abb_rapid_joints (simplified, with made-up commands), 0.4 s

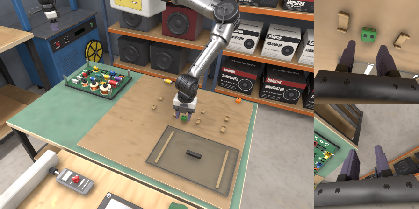R joints 75 79 -87 131 -100 83 -106, 360 -360 228, 0 0 -100, -38 -93 -1, 32. L joints 67 80 -104 88 86 -53 -151, 386 582 52, 0 0 -100, -33 94 0, 42. Torso joints 510. Base. Camera 1029 918 744, -60 -46 -66, -60 80 0
T_ROB_R: MoveAbsJ [75.2,79.4,-86.7,131.0,-99.5,83.0,-105.9], v10, fine, tool0;
T_ROB_R: g_MoveTo 31.8;
T_ROB_L: MoveAbsJ [66.6,79.7,-104.1,88.2,86.2,-52.6,-150.5], v10, fine, tool0;
T_ROB_L: g_MoveTo 41.8;
Set_torso [510.2];
Set_base [0.0,0.0,0.0];

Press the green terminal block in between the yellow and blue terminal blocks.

T_ROB_L: MoveAbsJ [64.0,77.2,-104.6,85.2,86.5,-49.7,-150.7], v80, fine, tool0;
Set_base [0.0,0.1,0.0];
